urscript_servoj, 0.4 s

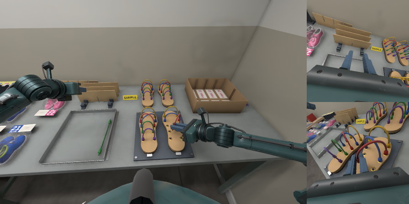R joints 44 63 -78 119 18 -15 -127, 454 -128 84, 60 66 -45, 68 -72 -15, 11. L joints 49 60 -46 109 43 -59 -137, 591 306 216, 80 -7 -60, -5 -100 5, 31. Torso joints 444. Base. Camera 113 -6 540, 75 -5 -66, -7 -100 0
servoj([0.7730, 1.1075, -1.3685, 2.0727, 0.3222, -0.2553, -2.2241]) # right
rq_move(231) # right
servoj([0.8598, 1.0530, -0.8004, 1.8978, 0.7438, -1.0291, -2.3855]) # left
rq_move(184) # left
set_torso([0.444])
set_base([0.000, 0.000, 0.0000])

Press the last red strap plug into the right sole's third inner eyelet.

servoj([0.8038, 1.1330, -1.4124, 2.0866, 0.3001, -0.2943, -2.3484]) # right
rq_move(254) # right
set_base([0.000, 0.000, 0.0001])
